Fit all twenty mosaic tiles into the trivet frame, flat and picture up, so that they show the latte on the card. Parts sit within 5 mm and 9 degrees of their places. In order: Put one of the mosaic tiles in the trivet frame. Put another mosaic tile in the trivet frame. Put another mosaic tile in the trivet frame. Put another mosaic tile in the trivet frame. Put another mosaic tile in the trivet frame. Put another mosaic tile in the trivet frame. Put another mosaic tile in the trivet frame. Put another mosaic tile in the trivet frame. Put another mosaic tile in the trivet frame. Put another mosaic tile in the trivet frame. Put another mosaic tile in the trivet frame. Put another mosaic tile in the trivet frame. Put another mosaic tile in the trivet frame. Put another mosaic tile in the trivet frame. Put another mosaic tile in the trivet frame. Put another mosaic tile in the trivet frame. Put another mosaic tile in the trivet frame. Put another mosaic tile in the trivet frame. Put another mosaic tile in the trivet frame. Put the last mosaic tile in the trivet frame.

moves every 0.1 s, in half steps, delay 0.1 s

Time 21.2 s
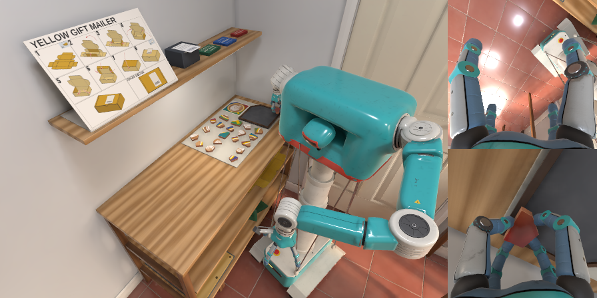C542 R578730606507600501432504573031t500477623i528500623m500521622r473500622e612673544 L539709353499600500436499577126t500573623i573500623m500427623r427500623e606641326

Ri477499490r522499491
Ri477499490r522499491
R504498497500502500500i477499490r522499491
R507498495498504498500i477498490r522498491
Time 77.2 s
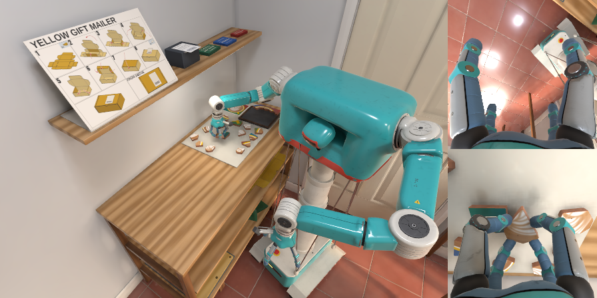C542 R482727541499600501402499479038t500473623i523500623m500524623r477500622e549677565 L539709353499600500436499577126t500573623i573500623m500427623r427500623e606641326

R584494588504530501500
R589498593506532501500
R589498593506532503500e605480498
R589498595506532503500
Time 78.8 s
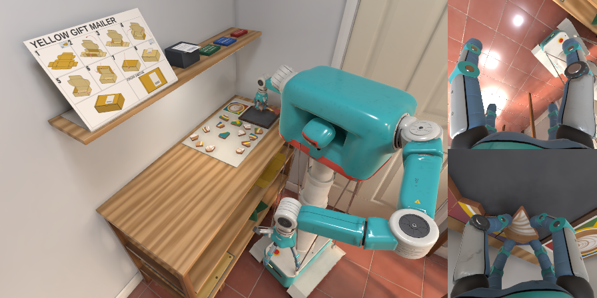C542 R550728615495598519420485558038t500472623i523500623m500524623r477500623e602676551 L539709353499600500436499577126t500573623i573500623m500427623r427500623e606641326

R504498503502502500500i483498492r513498495
R500498500i483498492r513498494
Ri483498493r513498495
Ri483498492r513498495
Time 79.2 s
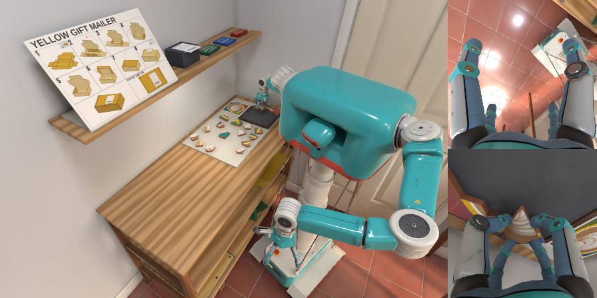C542 R551728616496598520421484559038t500472623i522500623m500524623r477500623e602676551 L539709353499600500436499577126t500573623i573500623m500427623r427500623e606641326

R498498498502502500500i483498492r513498495
R496498497502504502500i483498492r513498495
R498502498i483498492r513498495
R500506500i483498492r513498495
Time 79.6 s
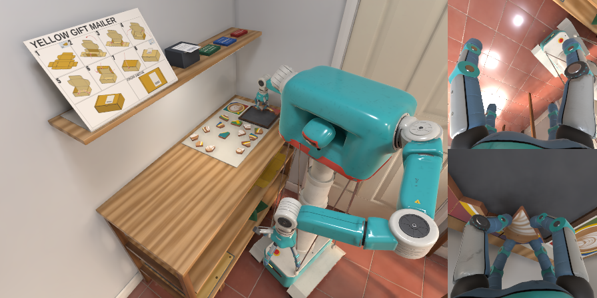C542 R551728615495598521422483561038t500472623i522500623m500524623r477500623e602676550 L539709353499600500436499577126t500573623i573500623m500427623r427500623e606641326

R500510500i483498492r513498495
R500510500i483498492r513498495
R500510500i483498492r513498495
R500510500i483498492r513498495
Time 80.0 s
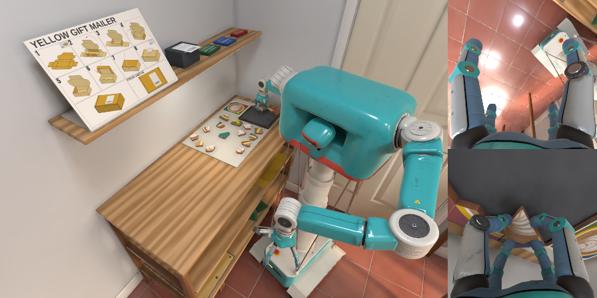C542 R551731615495598521422483561038t500472623i522500623m500524623r477500623e601677550 L539709353499600500436499577126t500573623i573500623m500427623r427500623e606641326

R500506500i483498492r513497495
R500502502t500511496i484498493m500485494r512498496
Rt500505498i492499497m500493497r506499498
R500498502t500499500i500500501m500500501r499500500
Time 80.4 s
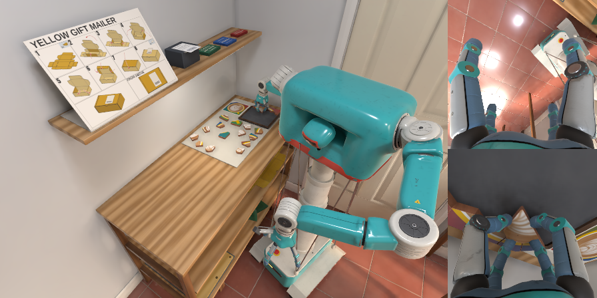C542 R551732616495598521422483561038t500472623i523500623m500524623r477500623e601678550 L539709353499600500436499577126t500573623i573500623m500427623r427500623e606641326

Rt500498500i501500500m500501500r498500500
Rt500497500i502500500m500503500r497500500
Rt500497500i503500499m500503499r496500500
Rt500496500i508500499m500507499r493500500
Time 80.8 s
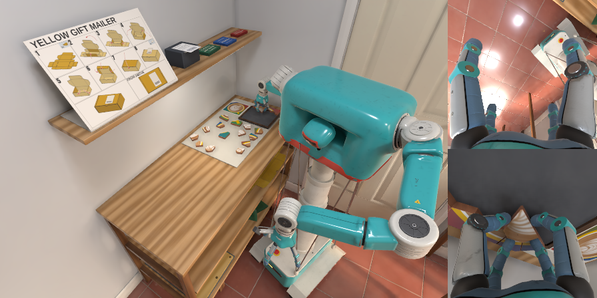C542 R551732616495598521422483561044t500469623i525500624m500526623r474500623e601678550 L539709353499600500436499577126t500573623i573500623m500427623r427500623e606641326

Rt500498500m500506500
hold
Rt500501500
hold
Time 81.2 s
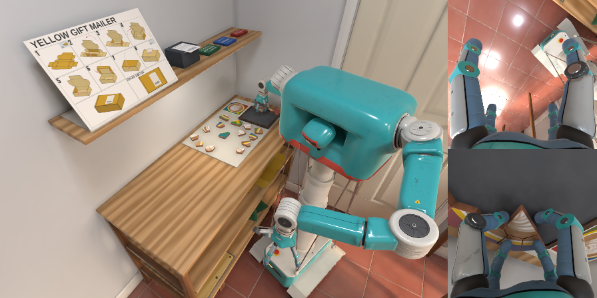C542 R551732616495598521422483561052t500467623i532500623m500532623r468500623e601678550 L539709353499600500436499577126t500573623i573500623m500427623r427500623e606641326

hold
R500492500
R500484500
R497474492500496500500
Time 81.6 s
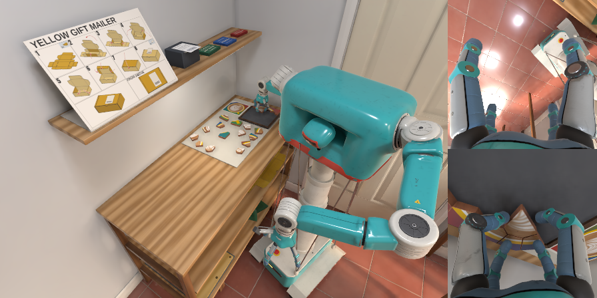C542 R551732616495598521422483561052t500467623i533500623m500532623r468500623e601677550 L539709353499600500436499577126t500573623i573500623m500427623r427500623e606641326

R493470479500490498500
R484474454499478494500
R472480429499464492500
R461488404497452490500
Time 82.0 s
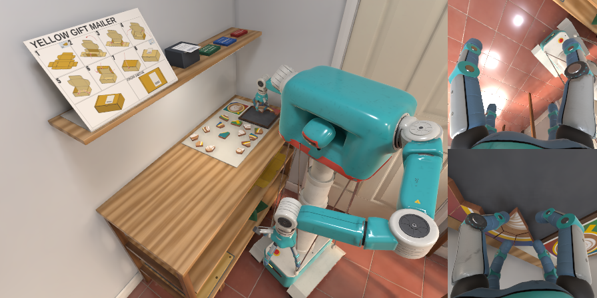C542 R548726609496598520415486551052t500467623i533500623m500532623r468500623e604676549 L539709353499600500436499577126t500573623i573500623m500427623r427500623e606641326

R455494389494442489500
R454498381494438489500e504506487
R454498379494438489500e497510492
R452498379492438489500e490510501
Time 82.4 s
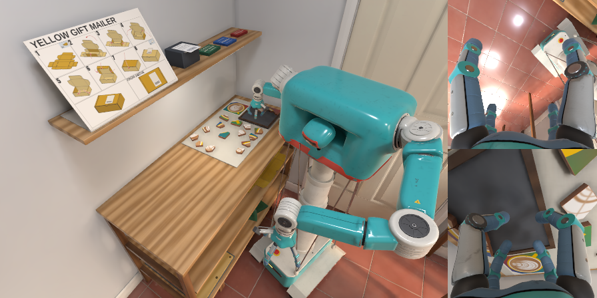C542 R539726584496599516401494511052t500467623i533500623m500532623r468500623e607676546 L539709353499600500436499577126t500573623i573500623m500427623r427500623e606641326

R452496381493438491500
R452498379493438493500
R452498379491438493500
R452498379491438493500
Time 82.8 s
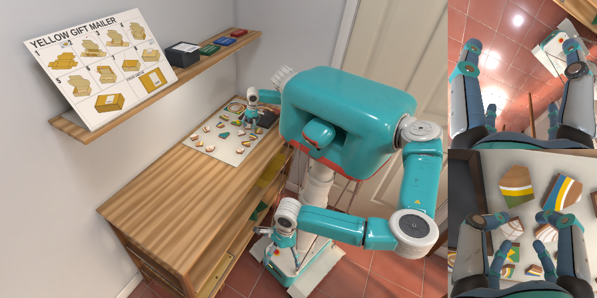C542 R528726558497599510406501465052t500467623i533500623m500532623r468500623e603678547 L539709353499600500436499577126t500573623i573500623m500427623r427500623e606641326

R452498381493438493500
R452504381493438495500
R452512383494438497500e410524524
R458520393494444499500e405510533
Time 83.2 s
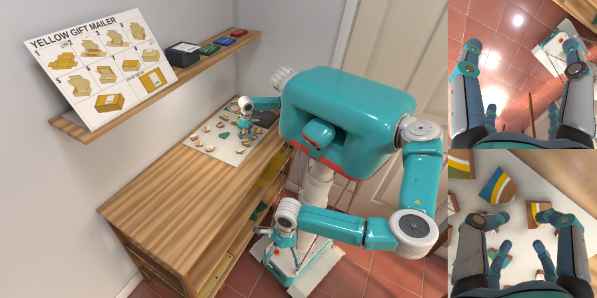C542 R518727532499600504432502426052t500467623i533500623m500532623r468500623e589684552 L539709353499600500436499577126t500573623i573500623m500427623r427500623e606641326

R466526410494452499500e411506526
R477524436496466499500e437508508
R487516461498480498500
R494508483498492500500
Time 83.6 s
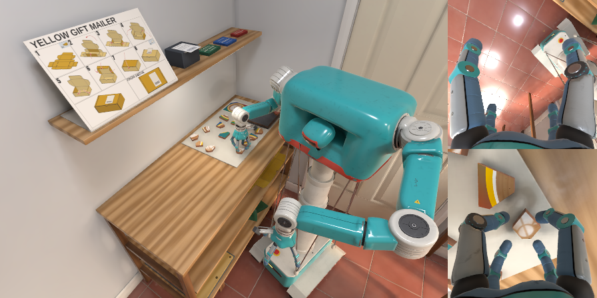C542 R511732514499600501459501409052t500467623i533500623m500532623r468500623e571686557 L539709353499600500436499577126t500573623i573500623m500427623r427500623e606641326

hold
hold
hold
R500506502
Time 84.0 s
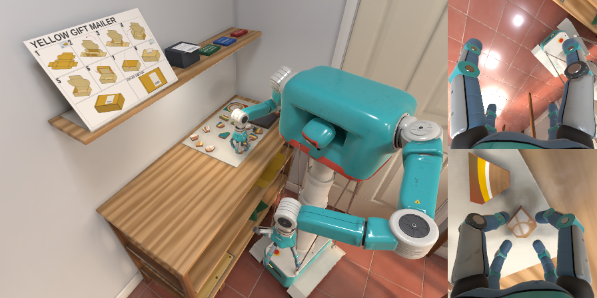C542 R511733513499600500460500408052t500467623i533500623m500532623r468500623e569687556 L539709353499600500436499577126t500573623i573500623m500427623r427500623e606641326

R500516502
R502518502
R502512502t500504500i497500500m500496500r504500500
R500506502t500505500i496500500m500495500
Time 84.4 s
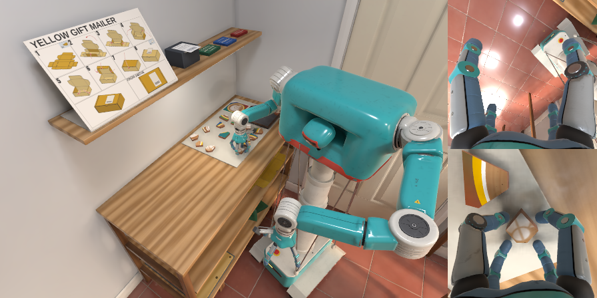C542 R511736513499600500460500408051t500468623i533500623m500532623r468500623e569687556 L539709353499600500436499577126t500573623i573500623m500427623r427500623e606641326

Rt500505500r504500500
R500498500t500505500i496500500m500495500r504500500
Rt500505500i496500500m500495500r504500500
Rt500505500i496500500m500495500r504500500
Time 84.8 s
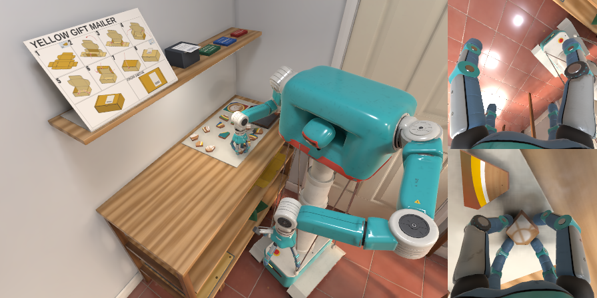C542 R511737513499600500460500408039t500474623i528500623m500527623r473500623e570687556 L539709353499600500436499577126t500573623i573500623m500427623r427500623e606641326

Rt500501500i496500500m500499500r504500500
Rt500499500i496500501m500500499r505500501
Ri499500501r499500500
Rt500508497i493500497m500490496r508500496
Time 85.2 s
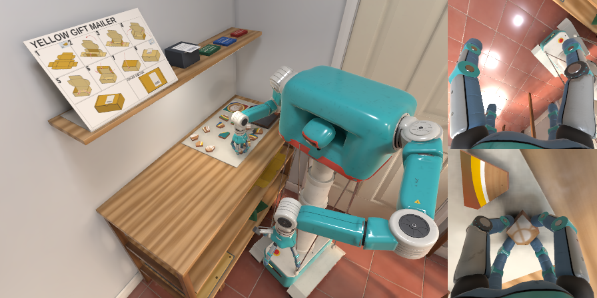C542 R511737513499600500460500408038t500475624i525500624m500526623r475500624e570687556 L539709353499600500436499577126t500573623i573500623m500427623r427500623e606641326

Rt500514495i484500493m500481493r517500492
Rt500518492i478500488m500475489r523500488
Ri479500489r522500489
R500488500i479500490
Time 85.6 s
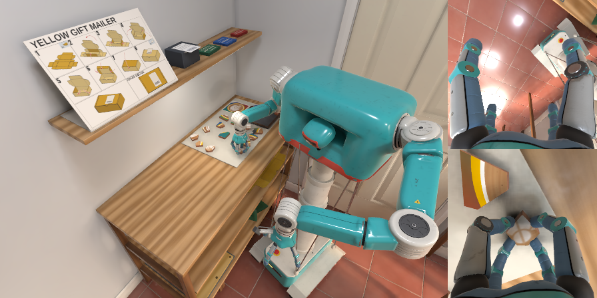C542 R511737513499600500460500408034t500477623i523500622m500524622r477500622e570687556 L539709353499600500436499577126t500573623i573500623m500427623r427500623e606641326

R502474502
R503462508500506500500
R508456517500514500500e500484518
R513460537502532500500e517478522
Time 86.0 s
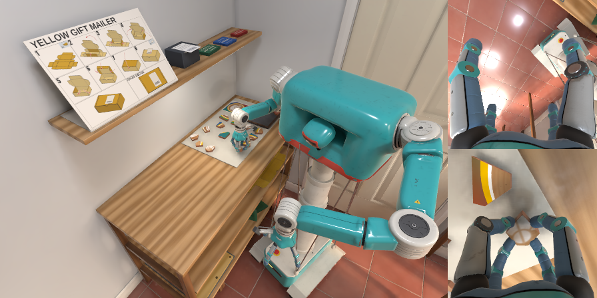C542 R511731514499600500457500410034t500477623i523500622m500524622r477500622e569686557 L539709353499600500436499577126t500573623i573500623m500427623r427500623e606641326

R520470556502552500500e549486504
R530482577502570502500e580492483
R540492590504580503500e596490475
R549498592506584503500e597486467
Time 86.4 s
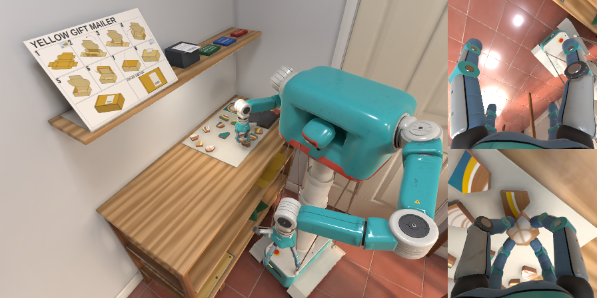C542 R516726528499600502424501435034t500477623i523500622m500524622r477500622e579683558 L539709353499600500436499577126t500573623i573500623m500427623r427500623e606641326

R552500590507586505500
R554498588507588507500
R554498586507588507500
R554498586505586509500
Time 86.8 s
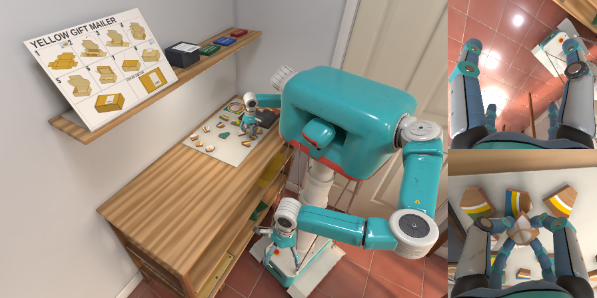C542 R527726547498600508400498494034t500477623i523500622m500524622r477500622e599680549 L539709353499600500436499577126t500573623i573500623m500427623r427500623e606641326

R550500586506584511500
R548498588508586511500
R548498588508586511500
R548500588506586513500
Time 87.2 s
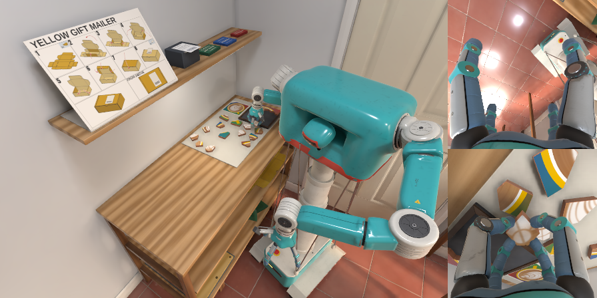C542 R538726566497599514417489555034t500477623i523500622m500524622r477500622e609679539 L539709353499600500436499577126t500573623i573500623m500427623r427500623e606641326

R546500589504584516500i480500491r521500490
R546498589504584518500
R546498591504584518500e488518487
R546502591504586518500
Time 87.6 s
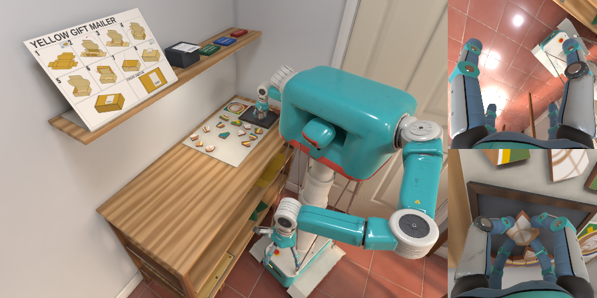C542 R548726586495598519468480593034t500477623i523500622m500524622r477500622e610681534 L539709353499600500436499577126t500573623i573500623m500427623r427500623e606641326

R546504589502584518500
R543506579502574518500
R535508568502562516500
R524506547501544510500
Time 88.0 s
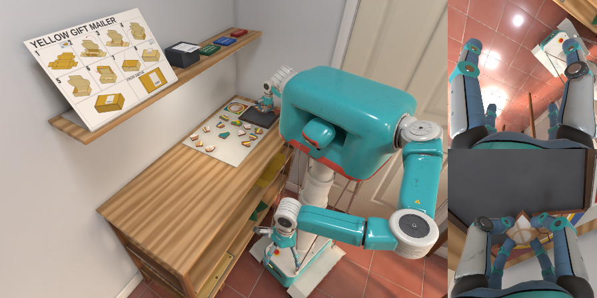C542 R558727604494597523528479594034t500477623i523500622m500524622r477500622e606684535 L539709353499600500436499577126t500573623i573500623m500427623r427500623e606641326

R514504528501528506500
R506500513
hold
R502498500502500500500
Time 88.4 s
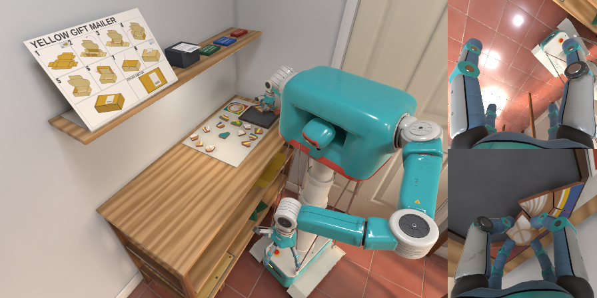C542 R560728610494597524545481587034t500477623i523500622m500524622r477500622e603685536 L539709353499600500436499577126t500573623i573500623m500427623r427500623e606641326

hold
hold
hold
R497498496i481501491m500476488r521501490
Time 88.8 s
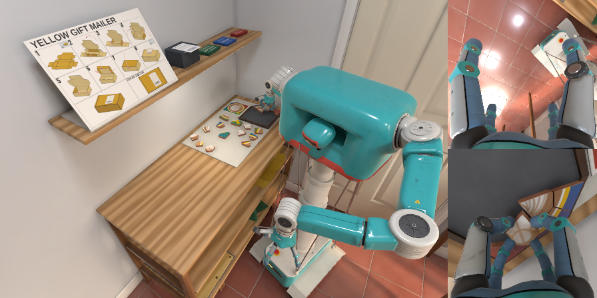C542 R561728610494597525545480587034t500477623i523500622m500524622r477500622e603685536 L539709353499600500436499577126t500573623i573500623m500427623r427500623e606641326

R497498494498498500500
R499502496
R502508498
R500510500
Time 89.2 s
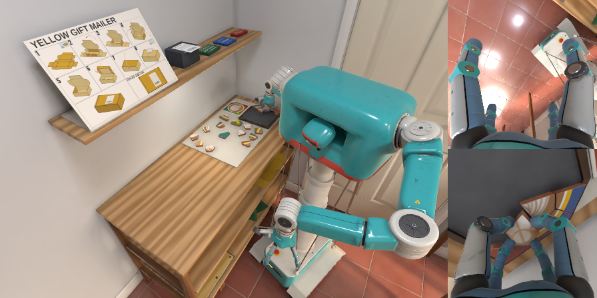C542 R560729609494597524545481587034t500477623i523500622m500524622r477500622e603685536 L539709353499600500436499577126t500573623i573500623m500427623r427500623e606641326

R500510500
R500510500
R500510500
R500506502i481501492r521501491
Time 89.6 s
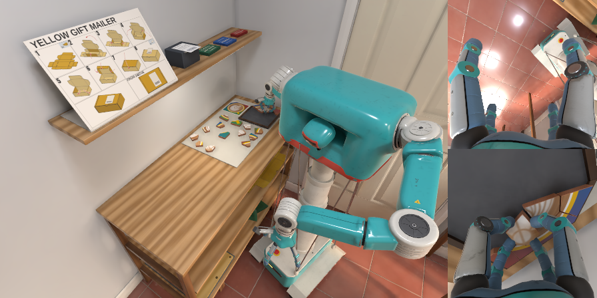C542 R560732609494597524544481587034t500477623i523500622m500524622r477500622e603686535 L539709353499600500436499577126t500573623i573500623m500427623r427500623e606641326

R501502504
R501500504t500510496i489501496m500486494r512501496
Rt500501500i499500500m500498500r501500500
R500498502t500499500i501500500m500501500r499500500
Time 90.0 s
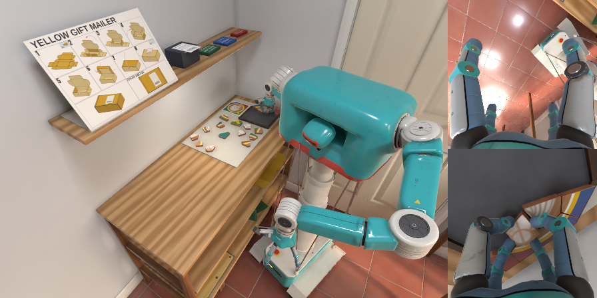C542 R560733609494597524544481587034t500477623i523500623m500524622r476500623e602686535 L539709353499600500436499577126t500573623i573500623m500427623r427500623e606641326

Rt500498500i503500500m500502500r498500499
Rt500497500i504500500m500503500r497500499
Rt500497500i504500500m500503500
Rt500497500
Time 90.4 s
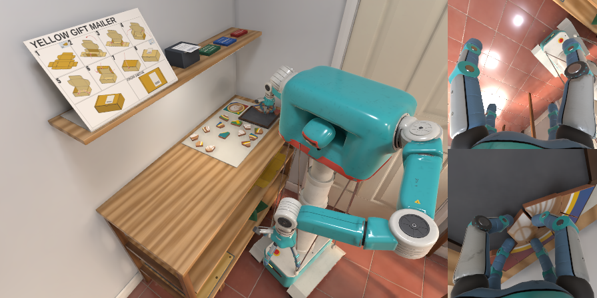C542 R560733609494597524544481587041t500474623i527500623m500527623r473500623e602686535 L539709353499600500436499577126t500573623i573500623m500427623r427500623e606641326

Rt500497500r498500500
Ri501500500
Rm500501500
Ri501500500
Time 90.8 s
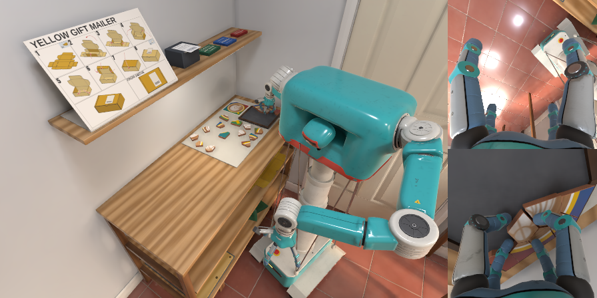C542 R560733609494597524545481587045t500470623i529500623m500529623r471500623e602686535 L539709353499600500436499577126t500573623i573500623m500427623r427500623e606641326

hold
hold
R500492500
R500484500
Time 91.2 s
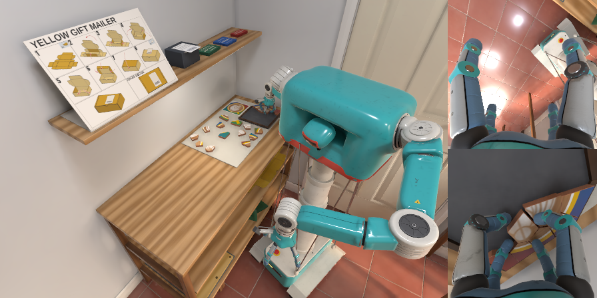C542 R560733609494597524545481587046t500470623i530500623m500530623r471500623e602686535 L539709353499600500436499577126t500573623i573500623m500427623r427500623e606641326

R493474495500496498500
R482470488499490496500t500497499i503500500m500503500r496500500
R460472473499476494500
R440478458499464492500t500497500
